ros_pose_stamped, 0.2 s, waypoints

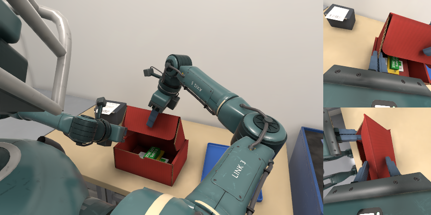R 534 -2 190, 4 37 -93, 100 -1 4, 48. L 496 101 133, 85 0 -53, 1 -100 1, 2. Base. Camera -77 -280 561, 83 34 -44, 39 -92 2
right_pose: {position: {x: 0.5345, y: -0.0016, z: 0.1901}, orientation: {x: -0.694, y: -0.694, z: -0.148, w: 0.120}}
right_gripper: {position: 0.0484}
left_pose: {position: {x: 0.4959, y: 0.1015, z: 0.1330}, orientation: {x: 0.874, y: 0.005, z: 0.485, w: 0.003}}
left_gripper: {position: 0.0020}
base: {forward: 0.0000, left: 0.0000, turn_left: 0.000}

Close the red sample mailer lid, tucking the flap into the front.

right_pose: {position: {x: 0.5340, y: -0.0012, z: 0.1896}, orientation: {x: -0.694, y: -0.695, z: -0.147, w: 0.121}}
right_gripper: {position: 0.0476}
left_pose: {position: {x: 0.4959, y: 0.1015, z: 0.1320}, orientation: {x: 0.874, y: 0.005, z: 0.485, w: 0.003}}
left_gripper: {position: 0.0170}
base: {forward: 0.0001, left: -0.0002, turn_left: 0.000}
